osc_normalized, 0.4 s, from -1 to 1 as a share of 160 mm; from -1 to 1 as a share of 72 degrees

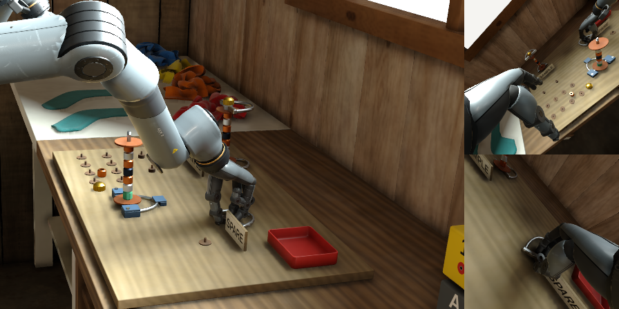R 683 -77 37, -1 0 -100, 95 31 -1, 20, tips 16 28 123, 25 65 124, 6 65 124, -14 43 56. L 441 300 240, -1 0 -100, -99 16 1, 96, tips 17 13 122, 29 -106 123, 6 -107 125, -18 -107 121. Base. Camera 116 -1359 630, 39 87 -32, 92 -39 7

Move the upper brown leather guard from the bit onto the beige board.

[-0.040, 0.038, 0.403, 0.001, -0.001, -0.014, -0.09, 0.003, -0.067, 0.000, 0.010, 0.073, 0.000, 0.000, 0.075, 0.000, 0.001, -0.010, 0.043, 0.000, 0.000, 0.000, 0.000, 0.000, 0.000, -1.00, 0.000, 0.000, 0.000, 0.000, 0.000, 0.000, 0.000, 0.000, 0.000, 0.000, 0.000, 0.000, 0.000, 0.000, 0.000]
